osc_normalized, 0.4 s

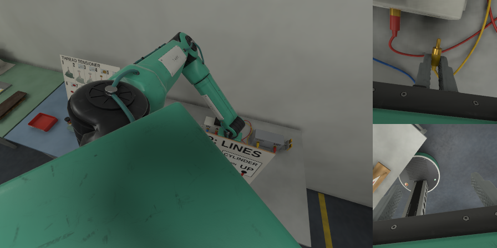R 488 -310 595, 0 0 -100, 0 -100 0, 110. L 500 291 55, 11 9 -99, 62 -78 0, 12. Base. Head 57 56. Camera 95 60 847, 30 47 -83, 84 -54 0

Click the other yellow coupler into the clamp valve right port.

[0.000, -0.002, -0.001, 0.000, 0.000, 0.000, -1.00, 0.019, 0.065, -0.005, 0.000, 0.000, 0.000, 1.00, 0.000, 0.000, 0.000, 0.000, 0.000]
